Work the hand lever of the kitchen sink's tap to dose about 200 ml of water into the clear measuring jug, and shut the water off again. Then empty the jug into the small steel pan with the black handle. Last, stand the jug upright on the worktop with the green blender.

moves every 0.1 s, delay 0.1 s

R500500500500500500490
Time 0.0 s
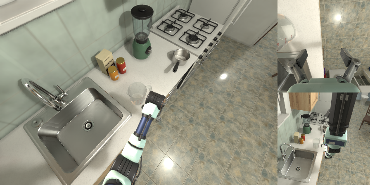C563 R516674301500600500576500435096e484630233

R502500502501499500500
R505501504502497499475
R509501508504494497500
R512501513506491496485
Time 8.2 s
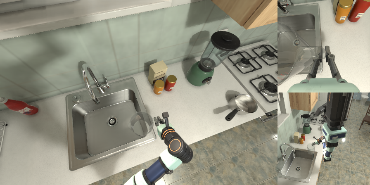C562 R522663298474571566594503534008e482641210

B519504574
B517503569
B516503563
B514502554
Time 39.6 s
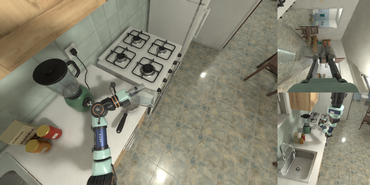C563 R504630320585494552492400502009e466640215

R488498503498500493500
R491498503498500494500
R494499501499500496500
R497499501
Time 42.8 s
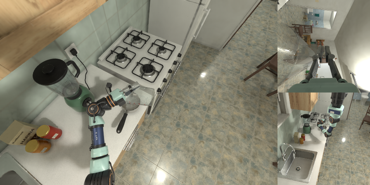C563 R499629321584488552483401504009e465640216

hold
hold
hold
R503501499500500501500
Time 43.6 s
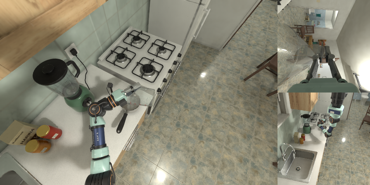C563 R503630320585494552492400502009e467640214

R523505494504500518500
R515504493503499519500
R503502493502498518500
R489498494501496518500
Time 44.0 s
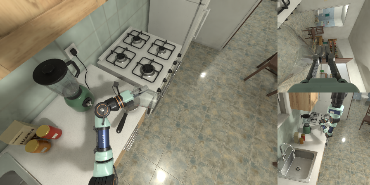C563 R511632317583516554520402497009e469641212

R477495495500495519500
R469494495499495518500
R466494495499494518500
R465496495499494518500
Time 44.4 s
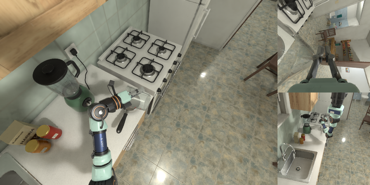C563 R499630315571537560545411501009e467641211

R466498494499494519500
R465503492499494519500
R466509490499494519500
R466516487499494519500
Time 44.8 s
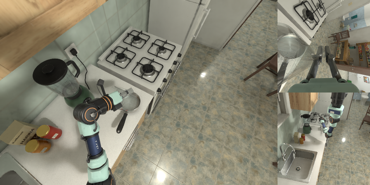C563 R485631312554554565567426506009e466641211

R467521485498494519500
R467523484498494519500
R468524484499494519500
R467525482499494519500
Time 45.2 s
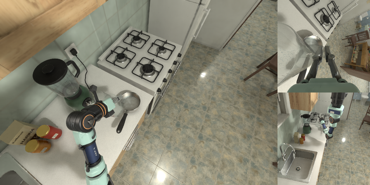C563 R471640305531567568584447514009e467643203

R468527481499493519500
R467530478499493519500
R468533475498494519500
R467536472498494519500
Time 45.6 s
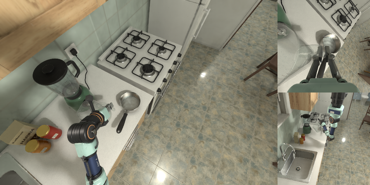C563 R458652296507573568593470522009e470644190

R468538471499493519500
R470538472499494518500
R473536474499494517500
R479531479499495514500
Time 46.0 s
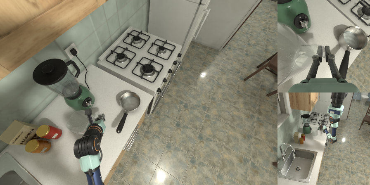C563 R445667285483572567595494530009e475642174

R486527485499497510500
R492521492
R497515496
R499509499
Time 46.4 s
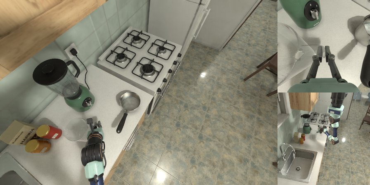C563 R442675281475571566594502533009e476641169

R500505500
hold
R501501500500500500500
hold
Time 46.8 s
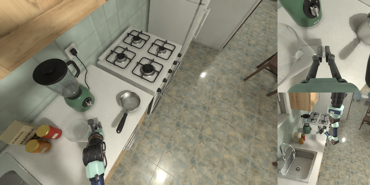C563 R441677281474571566594503533009e476641169

hold
R500501500500500500519
hold
hold
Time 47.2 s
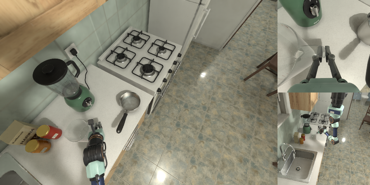C563 R442677281474570566594504533016e476641169

hold
R500499499
R501497497
R502494494
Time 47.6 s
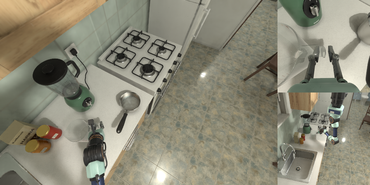C563 R442676281474570566594503533028e476640168

R504488489
R507483484500500500503
R510477478
R513473476500500500511
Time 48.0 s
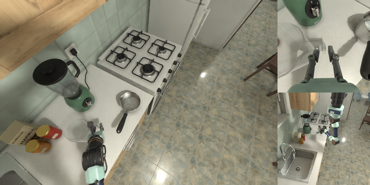C563 R444671276474570566594503533031e477638162

R519471476
R525470478500500500519
R530473482
R531478488500500499514
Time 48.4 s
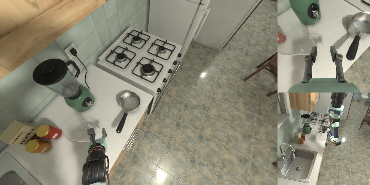C563 R454657265474570566594504533055e471635152

R526485493
R518491497
R510496499
hold
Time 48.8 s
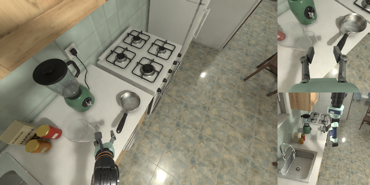C563 R462653263474570566594503534060e463635153

hold
hold
hold
hold
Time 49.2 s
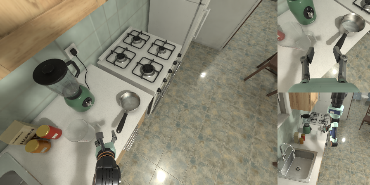C563 R462653263475571566594503533060e463635153

hold
hold
hold
hold
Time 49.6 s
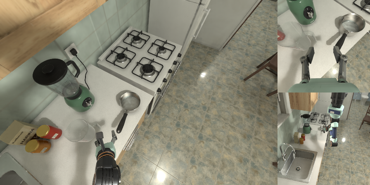C563 R462653263475571566594503533060e463635153

hold
hold
hold
hold
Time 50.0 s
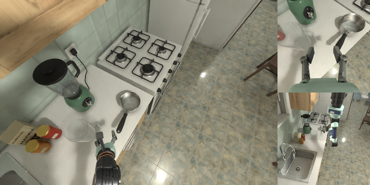C563 R462653263475571566594503533060e463635153

hold
hold
hold
hold
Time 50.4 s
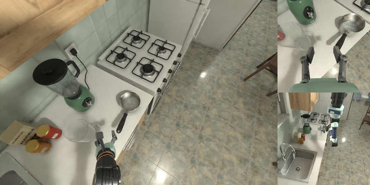C563 R462653263475571566594503533060e463635153

done
